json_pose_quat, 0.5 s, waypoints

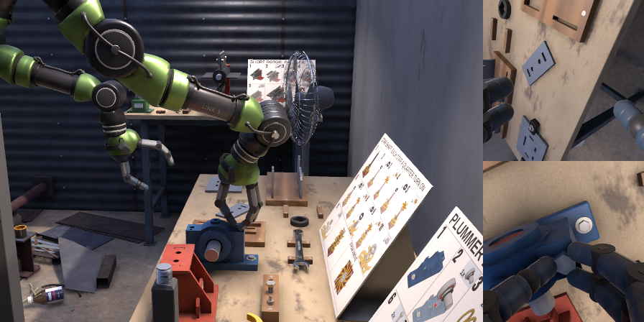R 519 -8 908, 0 -1 -100, 96 -27 0, 7, tips 0 -14 147, 12 12 147, -12 10 147. L 281 244 938, 70 14 -70, -68 -19 -71, 80, tips 0 50 145, 12 -48 146, -12 -48 146. Base. Camera 599 -1113 1350, -6 96 -27, 100 7 0
{"right": {"position": [0.519, -0.008, 0.908], "rotation": [0.004, 0.798, 0.603, -0.001], "gripper": 0.007, "thumb": [0.000, -0.014, 0.147], "index": [0.012, 0.012, 0.147], "middle": [-0.012, 0.010, 0.147]}, "left": {"position": [0.281, 0.244, 0.938], "rotation": [0.291, -0.730, 0.565, -0.253], "gripper": 0.080, "thumb": [0.000, 0.050, 0.145], "index": [0.012, -0.048, 0.146], "middle": [-0.012, -0.048, 0.146]}, "base": [0.000, 0.000, 0.000]}

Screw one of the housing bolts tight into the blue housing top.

{"right": {"position": [0.522, -0.006, 0.906], "rotation": [0.003, 0.998, -0.063, 0.002], "gripper": 0.000, "thumb": [0.000, -0.005, 0.143], "index": [0.012, 0.006, 0.145], "middle": [-0.012, 0.008, 0.146]}, "left": {"position": [0.282, 0.244, 0.938], "thumb": [0.000, 0.049, 0.145]}, "base": [0.000, 0.000, 0.001]}
